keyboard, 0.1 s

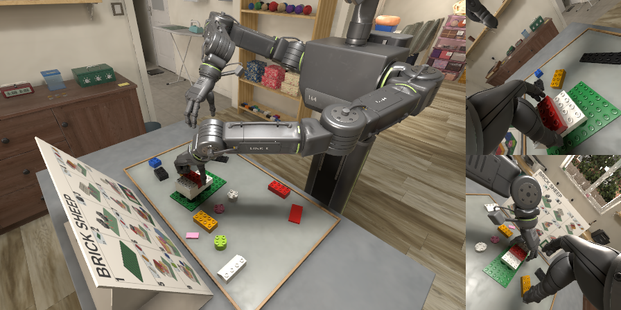R -85 317 620, -1 100 0, -61 0 -80, 76, tips 13 -5 104, 20 83 105, 5 83 105, -8 34 56, -18 32 50. L -114 459 526, 0 100 0, 79 0 -61, 72, tips 13 3 104, 20 -81 105, 6 -81 105, -9 -34 51, -18 -34 45. Base. Camera 535, 1 59 81, 100 -1 0

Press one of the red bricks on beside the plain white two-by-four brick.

R> x1 L> a2 r6 w1 x9 thumb 0 -5 0 index 0 5 0 middle 0 5 0 ring 0 0 2 little 0 0 1
